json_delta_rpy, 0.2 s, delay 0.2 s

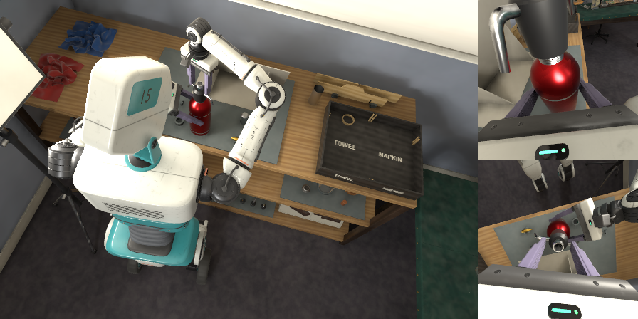R 467 -82 301, 0 -1 -100, 48 88 -1, 64. L 467 -85 126, 8 -82 -56, -100 -9 0, 93. Base. Camera -316 -244 1271, 46 -3 -89, 14 -98 10

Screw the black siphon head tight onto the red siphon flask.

{"right": {"position": {"x": 0.1, "y": 0.2, "z": -0.1}, "rotation": {"roll": 0.0, "pitch": 0.0, "yaw": 23.6}}, "left": {"position": {"x": -0.3, "y": 0.1, "z": 0.0}, "rotation": {"roll": -0.1, "pitch": -0.1, "yaw": -2.2}, "grip": 0.65}}
